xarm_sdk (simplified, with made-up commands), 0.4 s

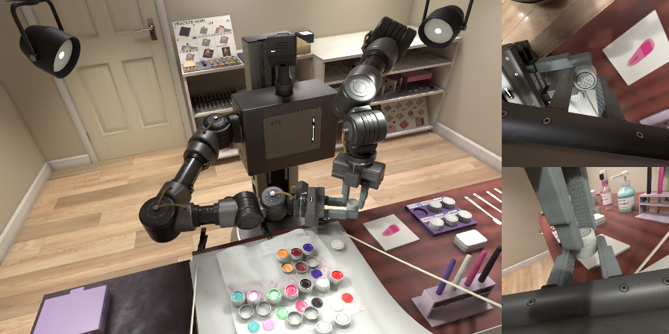R 517 13 61, 45 90 0, 89 -45 -2, 30. L 517 13 90, 0 0 -100, 77 64 0, 30. Base. Camera 1029 -355 623, -81 17 -57, 26 96 -8
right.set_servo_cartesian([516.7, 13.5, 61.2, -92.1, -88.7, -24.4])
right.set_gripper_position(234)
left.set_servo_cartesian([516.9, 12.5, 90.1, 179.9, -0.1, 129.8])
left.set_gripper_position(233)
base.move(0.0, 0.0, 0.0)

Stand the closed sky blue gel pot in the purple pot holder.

right.set_servo_cartesian([516.7, 13.0, 61.2, -88.9, -88.8, -27.6])
right.set_gripper_position(1)
left.set_servo_cartesian([516.4, 13.1, 89.8, 180.5, -0.3, 80.4])
left.set_gripper_position(8)
